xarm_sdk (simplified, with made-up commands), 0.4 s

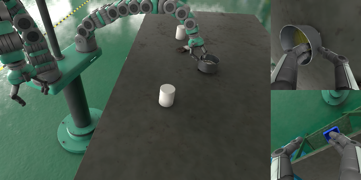R 379 -529 198, 0 1 -100, 25 97 1, 71, tips 0 -44 145, 12 44 147, -12 44 147. L 917 257 63, 43 -6 -90, -89 13 -43, 10, tips 0 13 144, 12 -14 146, -12 -13 145. Camera 975 -843 707, -32 68 -66, 91 42 0
right.set_servo_cartesian([378.8, -529.0, 198.1, 179.7, 0.0, 165.8])
right.set_gripper_position(480)
right.move_thumb(0.0, -44.4, 145.3)
right.move_index(11.5, 43.9, 146.6)
right.move_middle(-11.5, 43.9, 146.7)
left.set_servo_cartesian([917.0, 257.1, 63.3, -154.5, -0.1, -98.1])
left.set_gripper_position(64)
left.move_thumb(0.0, 12.9, 143.6)
left.move_index(11.5, -14.2, 145.9)
left.move_middle(-11.5, -13.3, 145.4)

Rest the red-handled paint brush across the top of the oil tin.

right.set_servo_cartesian([378.7, -529.1, 198.1, 179.7, 0.0, 165.8])
right.set_gripper_position(478)
right.move_thumb(0.0, -44.7, 145.7)
right.move_index(11.5, 44.0, 146.7)
right.move_middle(-11.5, 43.9, 146.8)
left.set_servo_cartesian([917.0, 257.0, 67.3, -154.5, -0.1, -98.1])
left.set_gripper_position(157)
left.move_thumb(0.0, 22.3, 145.1)
left.move_index(11.5, -21.1, 146.3)
left.move_middle(-11.5, -21.5, 146.4)
